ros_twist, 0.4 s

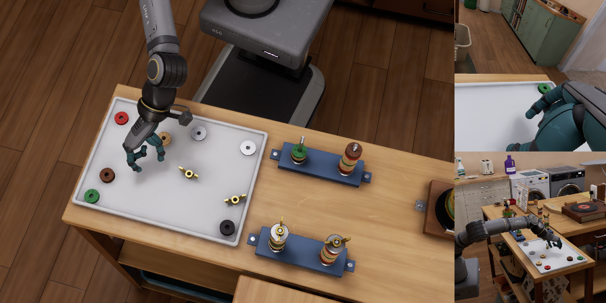R 613 25 53, 20 30 -93, 82 -58 -1, 24, tips 13 14 105, 13 65 105, 5 36 62. Base. Camera 920 394 1107, -35 -20 -92, -45 89 -2

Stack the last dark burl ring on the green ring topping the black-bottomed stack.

twist: {linear: {x: 0.098, y: -0.147, z: -0.025}, angular: {x: -0.01, y: 0.00, z: -0.27}}
gripper: {position: 0.024}
thumb: {thumb_x: 0.000, thumb_y: 0.000, thumb_z: 0.000}
index: {index_x: 0.000, index_y: 0.000, index_z: 0.000}
middle: {middle_x: 0.000, middle_y: 0.000, middle_z: 0.000}
cmd_vel: {linear: {x: 0.000, y: 0.000}, angular: {z: 0.000}}
